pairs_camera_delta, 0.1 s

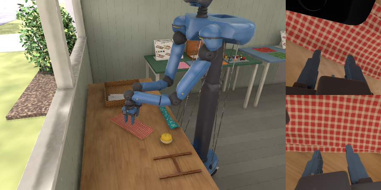R -69 148 1547, -12 93 36, -87 -27 42, 44. L -99 197 1447, -1 88 47, 89 23 -40, 46. Base. Camera 929, -2 -88 -48

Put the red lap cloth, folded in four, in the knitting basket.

R: position x=+8 y=+12 z=-5 rotation rx=+0.1 ry=+5.9 rz=+1.1 | L: position x=-15 y=+8 z=+7 rotation rx=+1.4 ry=+7.1 rz=+2.1 | base forward=+0 left=+0 turn_left=+0.0
